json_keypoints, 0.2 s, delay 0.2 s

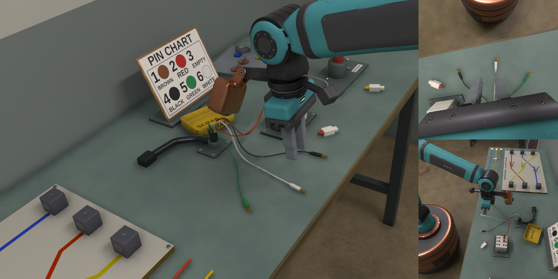R 611 -146 80, -10 -1 -99, 2 100 -1, 26. Camera 317 500 589, 51 -66 -56, -83 -55 -10
{"arm": {"points": [623.5, -144.3, 199.1, 610.4, -168.8, 80.1, 611.4, -122.7, 79.4]}}

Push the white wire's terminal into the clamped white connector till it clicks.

{"arm": {"points": [655.1, -123.6, 162.8, 609.9, -148.1, 52.0, 608.4, -102.1, 52.0]}}
